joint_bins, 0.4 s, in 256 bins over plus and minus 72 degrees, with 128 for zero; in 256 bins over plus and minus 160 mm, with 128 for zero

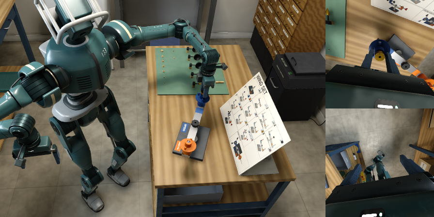R joints 136 101 -112 135 -79 113 -104, 258 -387 265, 0 -1 -100, -62 -78 1, 110. L joints 83 67 -76 99 88 -97 80, 458 367 212, 2 0 -100, 75 -67 1, 35. Torso joints 457. Base. Camera 931 -548 1182, -42 53 -74, 76 65 4

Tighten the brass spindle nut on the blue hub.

128 128 128 128 128 128 128 255 125 128 132 128 127 127 207 81 128 128 128 128
